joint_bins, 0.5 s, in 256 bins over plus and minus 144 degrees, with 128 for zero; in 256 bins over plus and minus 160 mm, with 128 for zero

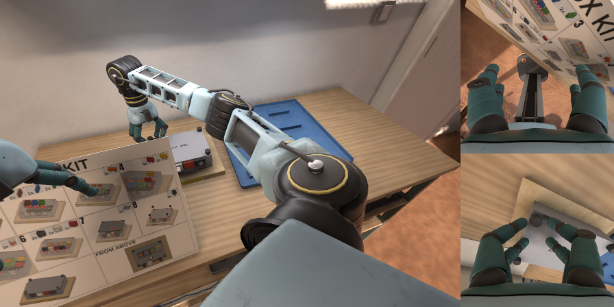R joints 72 40 -55 54 -113 105 -65, 577 -375 99, -8 2 -100, -29 -96 0, 28, tips 19 -22 131, 19 22 130, -19 22 131, -19 -22 131. L joints 115 6 -89 84 -66 96 -11, 409 -53 265, 0 0 -100, 0 -100 0, 112, tips 19 66 131, 19 -66 131, -19 -66 131, -19 66 131. Torso joints 691. Base. Head -59 45. Camera 96 -72 544, 36 -60 -71, -86 -51 0

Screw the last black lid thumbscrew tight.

131 129 122 128 129 124 73 65 128 128 128 128 129 128 128 128 128 128 128 128 128 128 128 128 128 128 128 255 128 128 128 128 128 128 128 128 128 128 128 128 128 128 128 128 128 128
